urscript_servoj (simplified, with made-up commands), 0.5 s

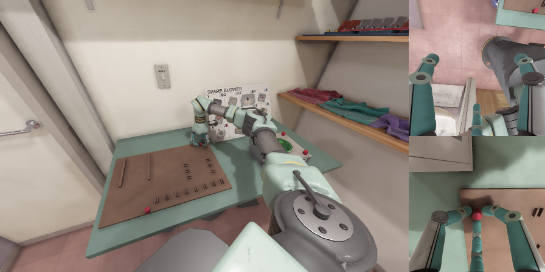R joints 80 53 -79 68 -133 110 33, 560 -455 26, 0 -1 -100, -58 81 0, 25, tips 0 -20 147, 18 10 146, -18 10 147. L joints 131 54 -83 116 -109 148 -66, 319 265 347, 0 0 -100, 22 -98 0, 142, tips 0 82 147, 71 -41 147, -71 -41 147. Torso joints 326. Base. Head -42 36. Camera 91 -59 527, 60 -54 -59, -67 -74 0
right: servoj([1.4014, 0.9295, -1.3820, 1.1850, -2.3133, 1.9262, 0.5691])
right: rq_move(211)
right: set_thumb([0.000, -0.020, 0.147])
right: set_index([0.018, 0.010, 0.146])
right: set_middle([-0.018, 0.010, 0.147])
left: servoj([2.2820, 0.9470, -1.4465, 2.0291, -1.8963, 2.5901, -1.1460])
left: rq_move(0)
left: set_thumb([0.000, 0.082, 0.147])
left: set_index([0.071, -0.041, 0.147])
left: set_middle([-0.071, -0.041, 0.147])
set_torso([0.326])
set_base([0.000, 0.000, 0.0000])
set_head([-0.7314, 0.6280])

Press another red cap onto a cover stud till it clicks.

right: rq_move(254)
right: set_thumb([0.000, -0.015, 0.147])
right: set_index([0.011, 0.007, 0.146])
right: set_middle([-0.013, 0.007, 0.147])
set_base([0.000, 0.000, 0.0004])
